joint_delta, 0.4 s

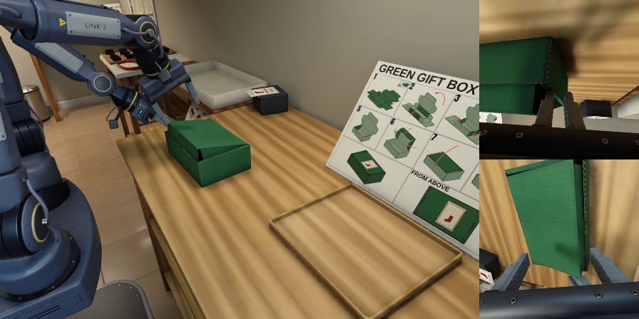R joints -71 31 -49 92 4 54 -67, 467 7 174, 34 14 -93, -94 1 -34, 88. L joints -65 17 -55 131 17 -5 -23, 468 125 89, 72 -18 -66, 23 97 -1, 14. Torso joints 379. Base. Camera 233 -760 478, 40 76 -52, 87 -50 -6

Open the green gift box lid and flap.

R571532545519544424460500 L513511512499498504501501 T499 B500500500
